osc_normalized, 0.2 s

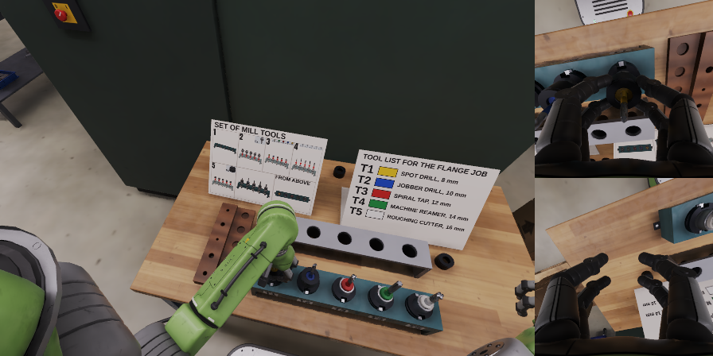R 354 -544 241, 0 1 -100, 28 96 0, 40, tips 19 -28 147, 18 28 147, -18 28 146, -18 -28 146. L 352 49 157, 0 0 -100, 18 98 0, 31, tips 19 23 146, 18 -23 146, -18 -23 146, -18 22 146. Base. Camera 106 14 873, 60 13 -79, 21 -98 0

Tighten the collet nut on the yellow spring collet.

[0.000, 0.000, 0.000, 0.000, 0.000, 0.000, 0.37, 0.000, 0.000, 0.000, 0.000, 0.000, 0.000, 0.000, 0.000, 0.000, 0.000, 0.000, 0.000, 0.001, -0.002, 0.000, -0.016, -0.006, -0.629, 0.75, 0.000, 0.000, 0.000, 0.000, 0.000, 0.000, 0.000, 0.000, 0.000, 0.000, 0.000, 0.000, 0.000, 0.000, 0.000]
